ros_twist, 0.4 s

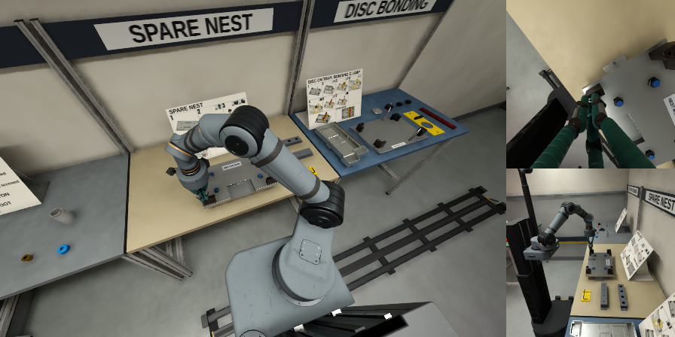R 437 238 106, 1 0 -100, 97 25 1, 7. Base. Head -17 52. Camera 12 147 783, 59 -18 -78, -29 -96 0

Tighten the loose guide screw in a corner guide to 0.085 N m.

twist: {linear: {x: 0.000, y: 0.000, z: 0.000}, angular: {x: 0.00, y: 0.00, z: 0.00}}
gripper: {position: 0.024}
cmd_vel: {linear: {x: 0.000, y: 0.000}, angular: {z: 0.000}}
head: {pan: 0.00, tilt: 0.00}
